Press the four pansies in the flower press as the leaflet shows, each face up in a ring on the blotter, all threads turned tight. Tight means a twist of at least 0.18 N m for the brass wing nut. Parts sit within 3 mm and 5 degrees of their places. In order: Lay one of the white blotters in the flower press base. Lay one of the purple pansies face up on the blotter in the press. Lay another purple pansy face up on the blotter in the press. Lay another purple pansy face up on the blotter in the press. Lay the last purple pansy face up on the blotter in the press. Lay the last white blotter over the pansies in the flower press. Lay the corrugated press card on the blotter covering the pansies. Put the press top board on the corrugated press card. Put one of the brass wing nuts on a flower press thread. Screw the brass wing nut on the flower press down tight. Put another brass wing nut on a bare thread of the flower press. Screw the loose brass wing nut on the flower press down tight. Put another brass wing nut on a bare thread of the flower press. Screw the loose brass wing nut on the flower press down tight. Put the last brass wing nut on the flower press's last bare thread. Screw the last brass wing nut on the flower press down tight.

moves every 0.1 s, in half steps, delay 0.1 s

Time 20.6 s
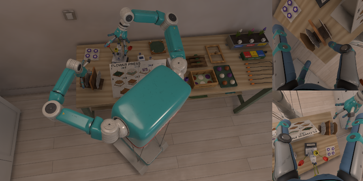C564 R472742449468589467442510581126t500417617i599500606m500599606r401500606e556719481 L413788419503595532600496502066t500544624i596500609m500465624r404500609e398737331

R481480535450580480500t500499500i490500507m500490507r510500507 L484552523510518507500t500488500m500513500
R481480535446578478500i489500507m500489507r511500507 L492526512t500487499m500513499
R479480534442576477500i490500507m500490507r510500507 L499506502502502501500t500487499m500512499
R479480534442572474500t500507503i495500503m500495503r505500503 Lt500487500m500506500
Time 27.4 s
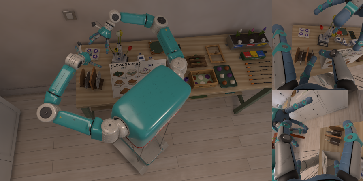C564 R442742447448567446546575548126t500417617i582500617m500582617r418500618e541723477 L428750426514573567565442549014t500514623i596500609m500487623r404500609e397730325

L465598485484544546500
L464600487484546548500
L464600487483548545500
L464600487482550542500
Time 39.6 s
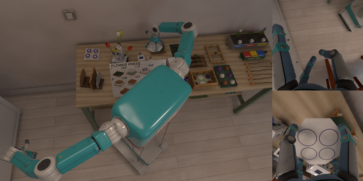C564 R546823521501600500598499518126t500428624i573500623m500573623r428500623e594735480 L347816279501600500568499573014t500514623i596500608m500486623r404500608e409731259

hold
hold
R513508515
R525518532
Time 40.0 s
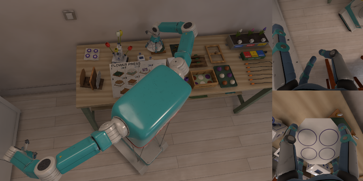C564 R546823522501600500598499518126t500428624i573500623m500573623r428500623e594735480 L347816279501600500568499573014t500514623i596500608m500486623r404500608e409731259

R534528545499502502500i491499503r508499502
R539532552i491499503r508499502
R535526546501502503500i491499503r508499502
R526518533i491499503r508499503
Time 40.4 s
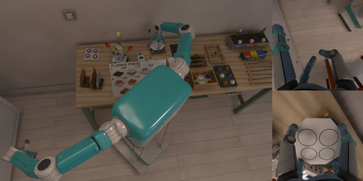C564 R554830533500600500599500517126t500428624i573500623m500573623r428500623e591742480 L347816279501600500568499573014t500514623i596500608m500486623r404500608e409731259

R515508516i491498503r508498503
Ri491498503r508498503
Ri491498503r508498503
Ri491498503r508498503
Ri491498503r508498503
Ri491498503r508498503
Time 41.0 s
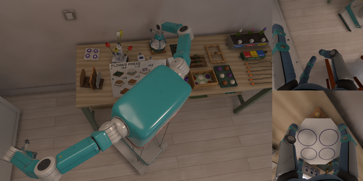C564 R556832535500600501599500517126t500428624i573500623m500573623r428500623e590744481 L347816279501600500568500573014t500514623i596500608m500486623r404500608e409731259

Ri491498503r508498503
Ri491498503r508498502
R501500498i491498503r508498502
R503510499498498499500i491498503r508498502
R503524499i491498503r508498503
R503530499i491498503r508498503
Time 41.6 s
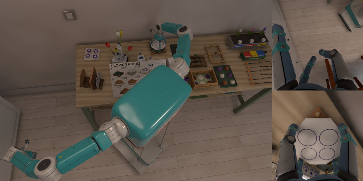C564 R556833535500600500598500518126t500428624i573500623m500573623r428500623e590745481 L347816279501600500568499573014t500514623i596500608m500486623r404500608e409731259

R501530498i491498503r508498503
R501528498i491498503r508498503
R501526498t500504501i493498502m500493503r506498502
R503514499t500501501i498499501m500498501r502499501
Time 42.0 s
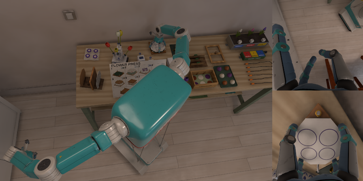C564 R557841535500600500598500518126t500428624i573500623m500573623r428500623e586751480 L347816279501600500568499573014t500514623i596500608m500486623r404500608e409731259

Rt500499500i501500500m500501500r499500500
Rt500498499i502500499m500502499r498500499
Rt500497498i503500498m500503498r497500498
Rt500496498i504500498m500504498r496500498
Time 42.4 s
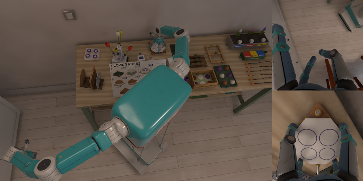C564 R557842535500600500598500518126t500426623i575500622m500575622r426500623e586751480 L347816279501600500568499573014t500514623i596500608m500486623r404500608e409731259

Rt500495497i505500497m500506497r494500497
Rt500496497m500504498r495500497
hold
hold
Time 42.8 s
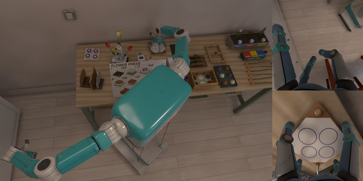C564 R557842535500600500598500518126t500421619i580500619m500580619r421500619e586751480 L347816279501600500568499573014t500514623i596500608m500486623r404500608e409731259

hold
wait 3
R500498500 Lt500503501m500497501
Lt500517505m500483505
Lt500536505m500462505
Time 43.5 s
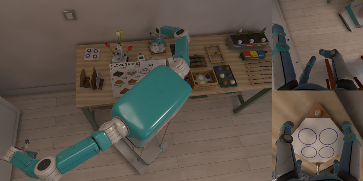C564 R556842535500600500598500518126t500420619i580500619m500580619r420500619e586751480 L347816279501600500568499573018t500515624i596500608m500484624r404500608e409731259

Lt500547501m500450500
Lt500542495m500457495
Lt500526494
hold
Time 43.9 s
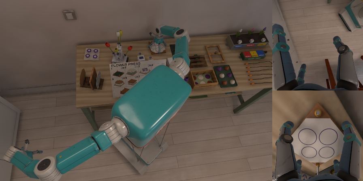C564 R556842535500600500598500518126t500420619i580500619m500580619r420500619e586751480 L347816279501600500568499573124t500569624i596500608m500432625r404500608e409731259

hold
hold
hold
R501468498
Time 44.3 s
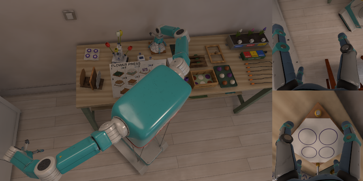C564 R556842535500600500598500518126t500420619i580500619m500580619r420500619e586751480 L347816279501600500568499573126t500573623i596500608m500428623r404500608e409731259

R501440498499498502500e521454503 Lt500499500
R497434496501484503500
R492442489502466501500
R485448481503440504500
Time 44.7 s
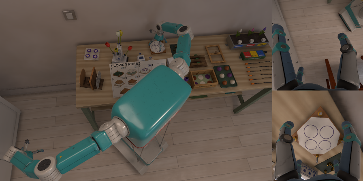C564 R556830534500600501595500530126t500420619i580500619m500580619r420500619e591742480 L347816279501600500568499574126t500572623i596500608m500428623r404500608e409731259

R479454474503418504500
R476458471504408502500
R475460468505406503500
R474460467505404503500e517470493
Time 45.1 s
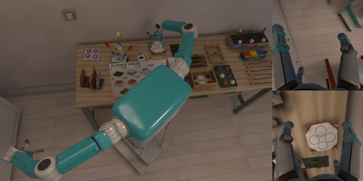C564 R551822529497600502563500577126t500420619i580500619m500580619r420500619e596737479 L347816279501600500568500573126t500572623i596500608m500428623r404500608e409731259

R474460467506404501500
R473462469506404501500
R475462468507404499500
R474462467509404500500
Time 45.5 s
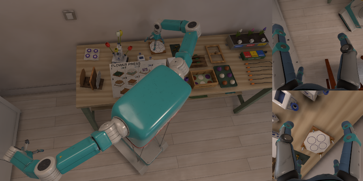C564 R545814522494600505496495600126t500420619i580500619m500580619r420500619e599731478 L347816279501600500568499573126t500572623i596500608m500428623r404500608e409732259

R474460467510404498500
R473460469510404498500
R475460470511404496500e507480495
R474462467511404496500e502478496
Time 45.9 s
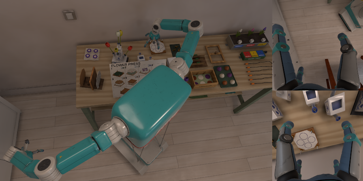C564 R539805515491599508430488571126t500420619i580500619m500580619r420500619e602728476 L347816279501600500568499573126t500572623i596500608m500428623r404500608e409731259

R474462467512406494500
R474462467514406494500
R474462467514404494500
R475460468512404493500
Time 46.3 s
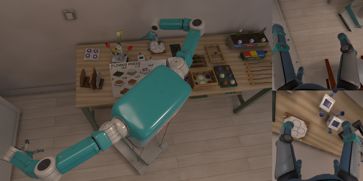C564 R532796507489599512401489496126t500420619i580500619m500580619r420500619e603723475 L347816279501600500568499573126t500572623i596500608m500428623r404500608e409731259

R475460470514406494500
R474462467515406492500
R474462467516406490500
R473460469518406491500
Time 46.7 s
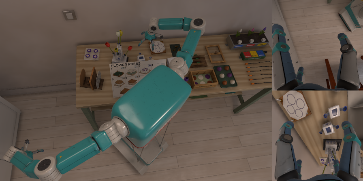C564 R526788500486598515428500431126t500420619i580500619m500580619r420500619e603721475 L347816279501600500568499573126t500572623i596500608m500428623r404500608e409731259

R474462467518406491500
R474462467519406489500e490486502
R474462467520406487500e488484503
R474460467520406487500
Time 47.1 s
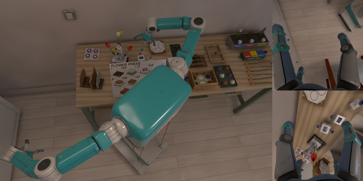C564 R521781494483597518482514403126t500420619i580500619m500580619r420500619e602719475 L347815279500600500568500573126t500572623i596500608m500428623r404500608e409731259

R474462467520406485500
R474462467522408486500
R475462468522408486500
R475460470523408485500
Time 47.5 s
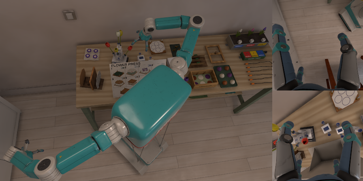C564 R514772486479596521558529424126t500420619i580500619m500580619r420500619e598717476 L347816279501600500568499573126t500572623i596500608m500428623r404500608e409731259

R474462467523408485500
R474462467523408485500
R475462470523414485500e476486504
R475462470520434487500
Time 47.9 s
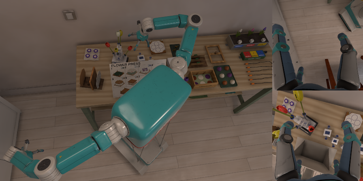C564 R508764480476594523594528484126t500420619i580500619m500580619r420500619e593715478 L347816279501600500568500574126t500572623i596500608m500428623r404500608e409731259

R478466472513458491500
R486480482505478494500
hold
hold
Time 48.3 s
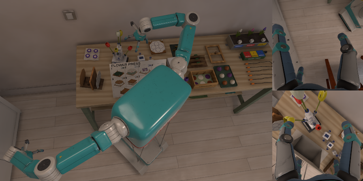C564 R505760476476594524597524505126t500420619i580500619m500580619r420500619e589713478 L347816279501600500568499573126t500572623i596500608m500428623r404500608e409731259

hold
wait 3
R503498499
R503498499
hold
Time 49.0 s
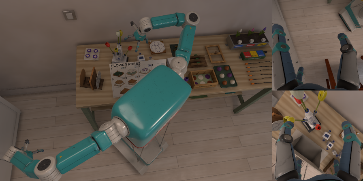C564 R505760476476594524597524505126t500420619i580500619m500580619r420500619e589713478 L347816279501600500568499573126t500572623i596500608m500428623r404500608e409731259

hold
B500500498
B500500493
B499500485
B499500476
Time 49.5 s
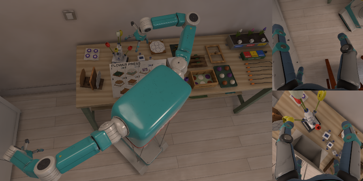C564 R506760476476594524597524504126t500420619i580500619m500580619r420500619e589713478 L346816281501600500568499573126t500572623i596500608m500428623r404500608e409731259

L502496501 B498499469
R503498499 L501496503500502500500 B498498463
R502498501 B498497457
B497497449
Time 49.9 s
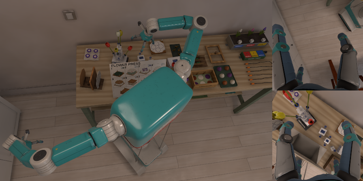C564 R518760476478594526597524495126t500420619i580500619m500580619r420500619e600714472 L341815297501600500575499566126t500572623i596500608m500428623r404500608e402732268

B497496442
L500498500 B497494437
B497492432
R502500502 B496491426
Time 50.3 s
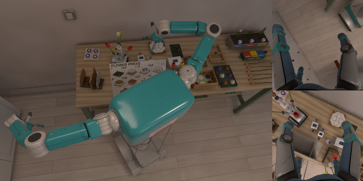C564 R542760474483594530594524476126t500420619i580500619m500580619r420500619e623713452 L334815332501600500587499550126t500572623i596500608m500428623r404500608e387732294

B495490422
L500498500 B494488421
B493485419
B492483416
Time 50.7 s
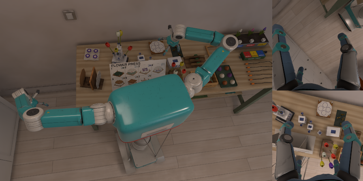C564 R566760467490594532588524458126t500420619i580500619m500580619r420500619e639713433 L333816370501600500595499532126t500572623i596500608m500428623r404500608e379732318

B492481413
B492479411
R502498500 B492477413
L500498500 B493474411
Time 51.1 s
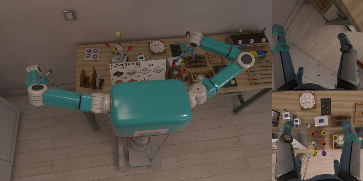C564 R591760454497594534576524439126t500420619i580500619m500580619r420500619e654713403 L343816412501600500600499509126t500572623i596500608m500428623r404500608e375732352

B494472410
B495469414
B496467416
B498465417
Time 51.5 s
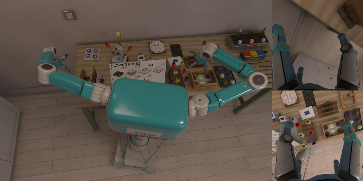C564 R613760434505594534560524423126t500420619i580500619m500580619r420500619e662713370 L361815451500600500599499486126t500572623i596500608m500428623r404500608e379732384

B500463420
L503498501 B502462426
B503461440
R500498503 L499498498 B503459456
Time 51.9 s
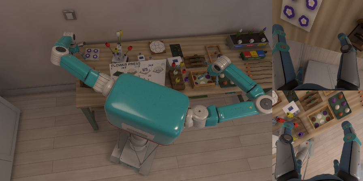C564 R630760410513594531540524412126t500420619i580500619m500580619r420500619e663713337 L390815485500600500593499463126t500572623i596500608m500428623r404500608e391732416

L494498497 B503457469
R497496500 B502456471
L500496497 B501455473
B501455475
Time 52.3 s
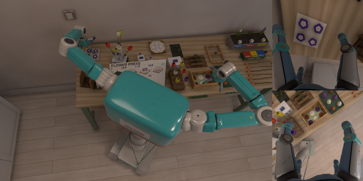C564 R635760401516594530532524408126t500420619i580500619m500580619r420500619e661713322 L403816498500600499589500455126t500572623i596500608m500428623r404500608e400732432

B502454476
R498498499 B502453490
L502500501
hold
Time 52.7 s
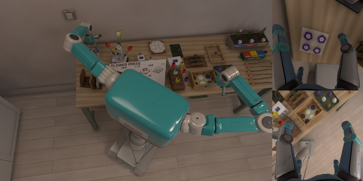C564 R638760397517594529527524407126t500420619i580500619m500580619r420500619e659714315 L411816505500600499587500450126t500572623i596500608m500428623r404500608e404731439

R494494495501500498500
hold
L501496498
hold
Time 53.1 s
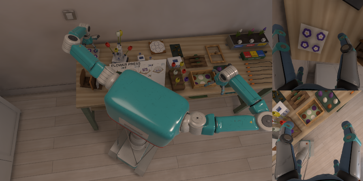C564 R638760396518594530527524407126t500420619i580500619m500580619r420500619e660713315 L409815504500600500587500451126t500572623i596500608m500428623r404500608e404731439

R500498500
hold
hold
L501502498m500501500 B500500500
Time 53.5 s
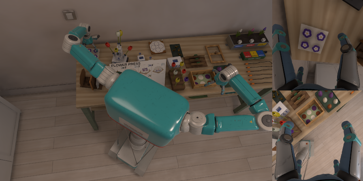C564 R638760397518594530527524407126t500420619i580500619m500580619r420500619e660714315 L410815504500600499587499451126t500572623i596500608m500428623r404500608e404731439

L507520498t500490500m500510500
L514542496t500487500m500512500
L514562493t500488500m500511500
L520576491t500492500m500511500
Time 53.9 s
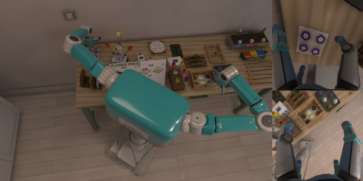C564 R638760396518594530527524407126t500420619i580500619m500580619r420500619e659714315 L412824503500600499587499450108t500560623i596500608m500439623r404500608e405736441

R499498502 L518566494t500494500m500511500
L514546496502500501500t500495500m500511500
L507522495t500495500m500511500
Lt500494500m500511497
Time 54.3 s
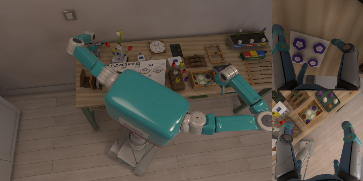C564 R638760397518594530527524407126t500420619i580500619m500580619r420500619e659714315 L415835503500600500587500450088t500553623i596500608m500452623r404500608e407743442

Lt500492500m500512493
Lt500492500m500512490
Lt500492498m500505495
Lt500492495m500504495
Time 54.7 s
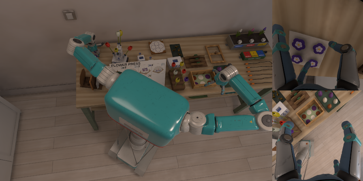C564 R638760397518594530527524407126t500420619i580500619m500580619r420500619e660714315 L415835502500600500587500450064t500543623i596500608m500466615r404500608e407743442

L500496500t500490492m500503497
Lt500490491m500501499
L503498500t500489496i498500502m500509496r502500502
Lt500502501i499500500m500501499r500500501
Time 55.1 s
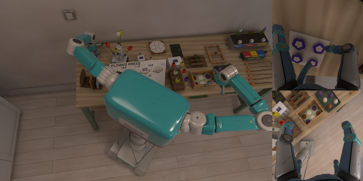C564 R638760397518594530527524407126t500420619i580500619m500580619r420500619e660714316 L415835502500600500587500451048t500531614i596500609m500470612r404500608e407743442

L500498500t500502499
Lt500502498i501500499
Li503500497
Li503500497m500499500r498500498
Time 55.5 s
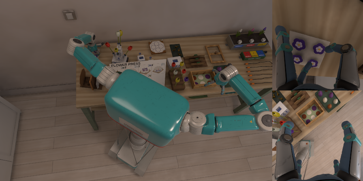C564 R638760397518594530527524407126t500420619i580500619m500580619r420500619e660714316 L415835503500600500587500451049t500532613i594500611m500470611r405500610e407743442

Lt500499499i503500497r498500498
Li502500498
Li502500498
hold
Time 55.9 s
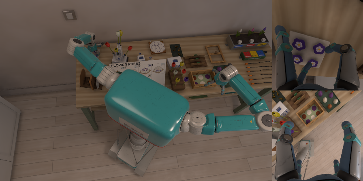C564 R638760397517594530527524407126t500420619i580500619m500580619r420500619e660714316 L415835503500600500587500451049t500532612i594500611m500469611r405500610e407743442

L501502498i502500498
L504522495500494500500i502500498
L505542491501488498500
L504542493501490498500i502500498
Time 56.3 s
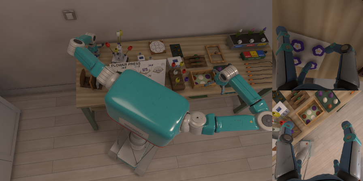C564 R638760397517594530527524407126t500420619i580500619m500580619r420500619e660714316 L416840502500600500589500454049t500531612i592500612m500469611r405500610e408746443

L502532494500494500500t500496499i504500496m500504500
L500516497m500505500
Lm500505500
Lt500498500m500505500
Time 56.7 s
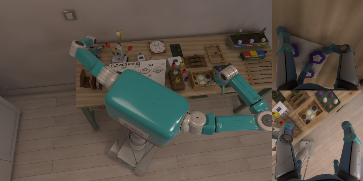C564 R638760397517594530527524407126t500420619i580500619m500580619r420500619e660714316 L416845501500600500590500457041t500528611i592500612m500473611r405500610e409749443

Lt500497500m500505500
Lt500494500m500505500
Lm500505500
Lt500499499i504500497m500503498r499500499
